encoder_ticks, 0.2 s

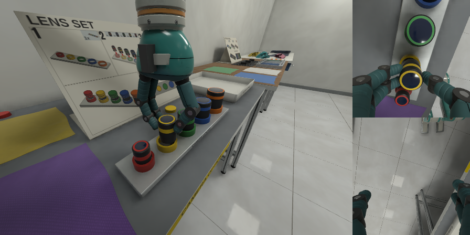R joints 82 83 -38 115 104 -108 -35, 412 -295 255, 1 0 -100, 0 100 0, 126, tips 0 -75 146, 12 74 147, -12 74 147. L joints 88 56 -71 126 -97 88 -11, 366 113 77, 1 0 -100, -17 -99 0, 28, tips 0 24 145, 12 -21 146, -12 -21 147. Torso joints 447. Base. Head 20 32. Camera 189 31 210, 80 29 -53, 34 -94 0
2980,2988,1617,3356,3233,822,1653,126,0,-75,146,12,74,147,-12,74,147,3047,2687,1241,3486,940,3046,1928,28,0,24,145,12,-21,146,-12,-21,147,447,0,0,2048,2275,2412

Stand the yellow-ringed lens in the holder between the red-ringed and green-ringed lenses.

2980,2988,1617,3356,3233,822,1653,126,0,-75,146,12,74,147,-12,74,147,3043,2691,1240,3490,936,3043,1926,13,0,14,142,12,-12,143,-12,-13,145,447,0,0,2048,2274,2412
